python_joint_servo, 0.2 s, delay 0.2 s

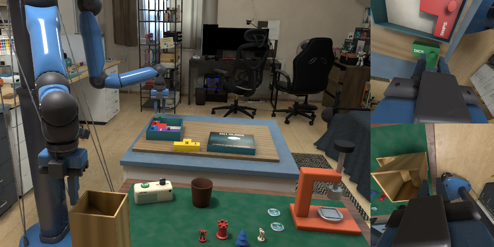R joints 59 39 62 -1 -103 27, 364 -703 180, -4 2 -100, -100 -7 3, 22. L joints 18 -3 107 0 -104 -103, 395 322 92, 0 0 -100, -99 -10 0, 32. Torso joints 776. Base. Camera 702 -1304 592, -9 94 -33, 99 11 2
right.servo_j([1.033, 0.672, 1.085, -0.023, -1.792, 0.463])
right.gripper.move(0.022)
left.servo_j([0.320, -0.054, 1.864, -0.004, -1.813, -1.789])
left.gripper.move(0.032)
torso.move(0.776)
base.move(0.000, 0.000, 0.000)

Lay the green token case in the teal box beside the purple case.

right.servo_j([1.029, 0.682, 1.059, -0.019, -1.769, 0.466])
right.gripper.move(0.024)
left.servo_j([0.314, -0.058, 1.792, -0.006, -1.738, -1.783])
